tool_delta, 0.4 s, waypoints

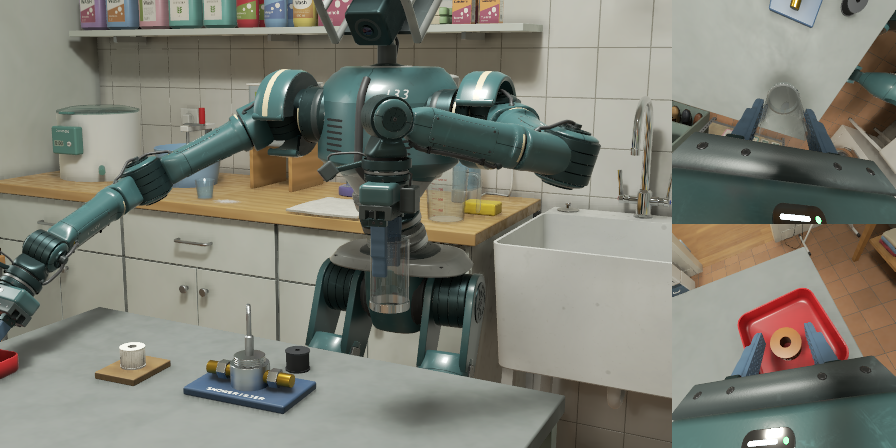R -604 483 1345, -45 66 -60, -80 -1 60, 56. L 72 301 1203, 1 100 0, 34 0 94, 56. Base. Camera 528, 0 20 98, 100 0 0

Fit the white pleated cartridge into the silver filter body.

R524473437513498487510 L500500500500500500490 B500500500
